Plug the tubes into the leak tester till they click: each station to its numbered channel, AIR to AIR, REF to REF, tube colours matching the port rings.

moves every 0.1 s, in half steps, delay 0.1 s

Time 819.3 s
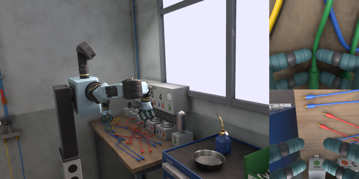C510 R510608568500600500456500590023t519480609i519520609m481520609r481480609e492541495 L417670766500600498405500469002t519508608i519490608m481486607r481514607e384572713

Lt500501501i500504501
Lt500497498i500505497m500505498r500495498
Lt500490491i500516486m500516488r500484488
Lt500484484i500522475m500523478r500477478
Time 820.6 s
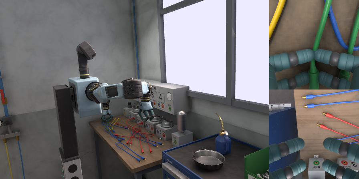C510 R510607568500600500456500590023t519480609i519520609m481520609r481480609e492541494 L417667766500600498405500469000t519506607i519493607m481488606r481511606e382570713

L511340472499528497500
L516332463498534495500
L517330455495540491500
L519330451494544486500
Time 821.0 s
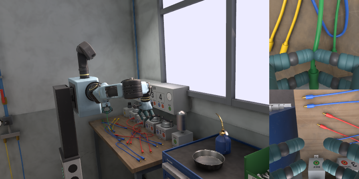C510 R510607568500600500456500590023t519480609i519520609m481520609r481480609e492541494 L419645763501600498402501481000t519506607i519493607m481488606r481511606e371557713

L521330448492548480500
L522330446491552478500
L522330446493554477500e458472477
L521330443494558475500
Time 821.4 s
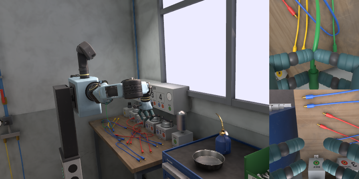C510 R510607568500600500456500590023t519480609i519520609m481520609r481480609e492541494 L422619756509599494401509504000t519506607i519493607m481488606r481511606e361548709

L523332444497560474500
L522332446498562472500
L520332445500562473500
L520330445502564472500
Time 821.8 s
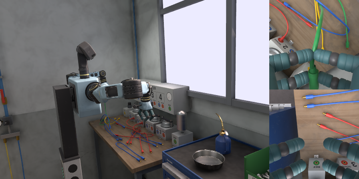C510 R510607568500600500456500590023t519480609i519520609m481520609r481480609e492541494 L426593747519597489409522534000t519506607i519493607m481488606r481511606e356545706

L521330443506566470500i500523474
L523332442509566469500
L525338434511566468500
L527352431512564470500
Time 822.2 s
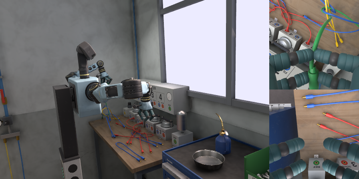C510 R510607568500600500456500590023t519480609i519520609m481520609r481480609e492541494 L430567739529594483430533563000t519506607i519493608m481488606r481511606e357545707

L521392443509548478500
hold
L503472484
L499490493
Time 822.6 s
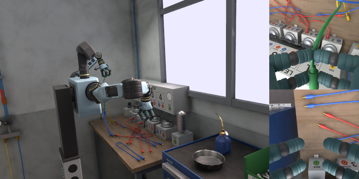C510 R510607568500600500456500590023t519480609i519520609m481520609r481480609e492541494 L434549731536591479454537581000t519506607i519493608m481488606r481511606e363546710

hold
hold
hold
hold
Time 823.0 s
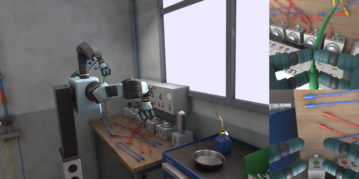C510 R510607568500600500456500590023t519480609i519520609m481520609r481480609e492541494 L434548730537590478456537582000t519506607i519493608m481488606r481511606e364546710

L500498496
hold
L500498496
Li500523473
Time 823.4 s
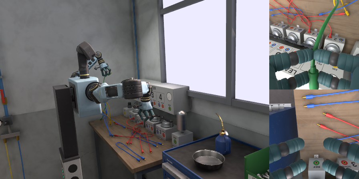C510 R510607568500600500456500590023t519480609i519520609m481520609r481480609e492541494 L434548730537590478456537582000t519506607i519493608m481488606r481511606e364546710

hold
hold
hold
L517530484505508503500
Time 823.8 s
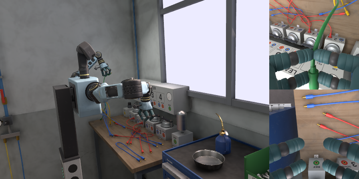C510 R510607568500600500456500590023t519480609i519520609m481520609r481480609e492541494 L434548730537590478456537582000t519506607i519493608m481488606r481511606e364547710

L535562473509514504500
L556596458517524506500
L571614450519532507500
L582624440523540507500
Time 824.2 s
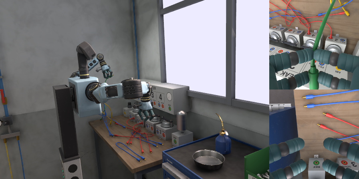C510 R510607568500600500456500590023t519480609i519520609m481520609r481480609e492541494 L439555727534592480460533586000t519506607i519493608m481488606r481511606e363546710

L592624433523546507500
L601616424524552505500
L608606419523556502500e585538530
L616596412521560502500e609540528
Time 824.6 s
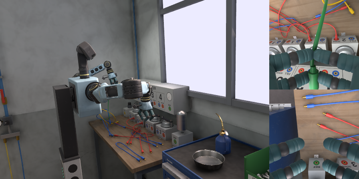C510 R510607568500600500456500590023t519480609i519520609m481520609r481480609e492541494 L452574718526595485480521596000t519506607i519493608m481488606r481511606e368549712

L622584408521562499500e621544521
L624578404521566499500
L625576403521568499500
L624578400521570499500
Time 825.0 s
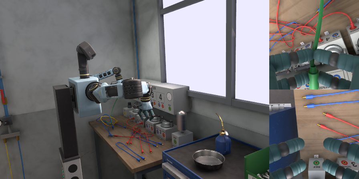C510 R510607568500600500456500590023t519480609i519520609m481520609r481480609e492541494 L471589705520597488512510599000t519506607i519493608m481488606r481511606e386556716

L619580397520572501500
L601588391520574501500
L579594383519574502500
L549602375518572504500
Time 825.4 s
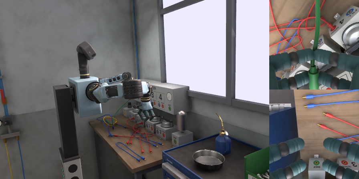C510 R510607568500600500456500590023t519480609i519520609m481520609r481480609e492541494 L489602690515598491548501588000t519506607i519493608m481488606r481511606e408563713

L523608369517572506500
L502612368514572507500e568540455
L490612369514570509500
L483612370511568510500
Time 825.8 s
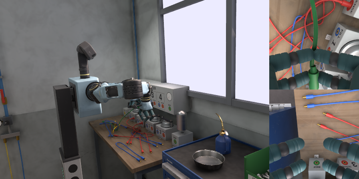C510 R510607568500600500456500590023t519480609i519520609m481520609r481480609e492541494 L495618671509600495578496563000t519506607i519493608m481488606r481511606e422570706

L481612369511564510500
L479612368507560508500t500484485
L479612370504558506500
L480612372503554504500
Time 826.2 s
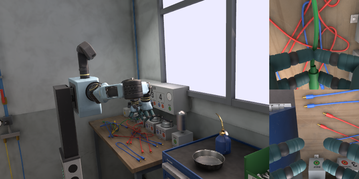C510 R510607568500600500456500590023t519480609i519520609m481520609r481480609e492541494 L493636651502600500595498532000t519506607i519493608m481488606r481511606e431577697

L479614379500548500500i500523472
L482610396500540500500
L485606415498532499500
L489596444499522497500
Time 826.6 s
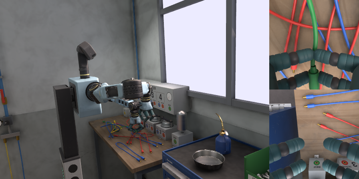C510 R510607568500600500456500590023t519480609i519520609m481520609r481480609e492541494 L490654631500600501600500505000t519506607i519493608m481488606r481511606e438586685

L492582470
L494556488
hold
hold
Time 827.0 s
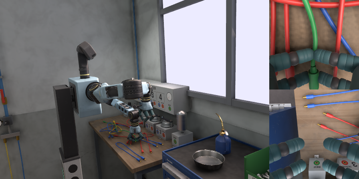C510 R510608568500600500456500590023t519480609i519520609m481520609r481480609e492541494 L489668624500600501600500496000t519506607i519493608m481488606r481511606e439591678

hold
L498500499
hold
Lt500485485i500522473m500522478r500479478
L496498503499500502500t500491491i500516482m500517486r500484486
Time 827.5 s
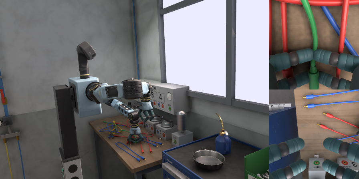C510 R510608568500600500456500590023t519480609i519520609m481520609r481480609e492541494 L489669624501600501600499496000t519506607i519493608m481488606r481511606e439592677

Lt500506499i500500495m500502497r500499497
Lt500516502i500486500m500490502r500511502
L496498503t500518503i500483501m500488503r500513503
L496496503t500515503i500481502m500488503r500513503
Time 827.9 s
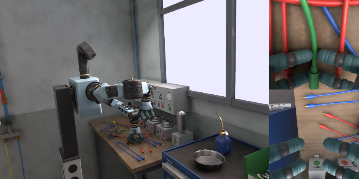C510 R510608568500600500456500590023t519480609i519520609m481520609r481480609e492541494 L489669624500600500600500496012t519515607i519487607m481484607r481516607e439592677

L496492503t500506501i500491501m500494502r500506502
L497484501i500497501
L496472503t500495500i500505500m500504500r500495500
L494450508t500494497i500509496m500509496r500491496
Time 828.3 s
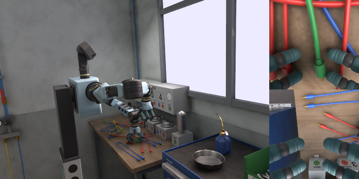C510 R510608568500600500456500590023t519480609i519520609m481520609r481480609e492541494 L489668624500600500600500496033t519525609i519475609m481476609r481525609e439591678

L489430519t500496500i500504500m500504500r500496500
L475420548t500494497i500509495m500509495r500491495
L460422578t500489493i500516490m500516489r500484489
L447432605t500501502i500498502m500498502r500502502
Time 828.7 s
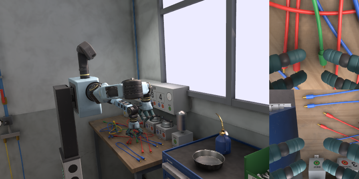C510 R510608568500600500456500590023t519480609i519520609m481520609r481480609e492541494 L487658628500600500600500496017t519517607i519484606m481484607r481516607e438588683

L440444620
L437454625499500502500t500506503
L439460622
L445466609
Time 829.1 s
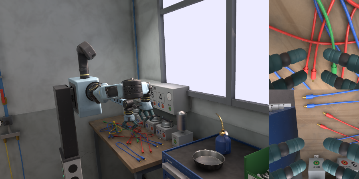C510 R510607568500600500456500590023t519480609i519520609m481520609r481480609e492541494 L479649646500600500600500496021t519519609i519482609m481482609r481519609e427582698

L454470591m500499500
L468480562
hold
L491496514
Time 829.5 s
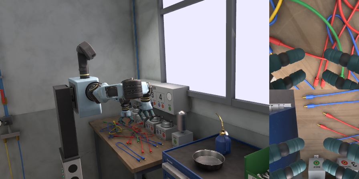C510 R510607568500600500456500590023t519480609i519520609m481520609r481480609e492541494 L472645660500600499600500496023t519520609i519480609m481480609r481520609e414576707

hold
hold
hold
hold
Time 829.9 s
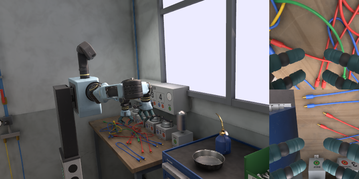C510 R510608568500600500456500590023t519480609i519520609m481520609r481480609e492541494 L472644661500600500600500496023t519520609i519480609m481480609r481520609e413576708

hold
L496500503
hold
hold
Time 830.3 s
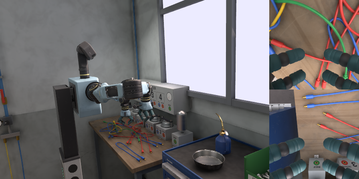C510 R510607568500600500456500590023t519480609i519520609m481520609r481480609e492541494 L472644661500600500600500496023t519520609i519480609m481480609r481520609e413576708

hold
hold
hold
R491528509500510500500
R487558518500524500500e523512522
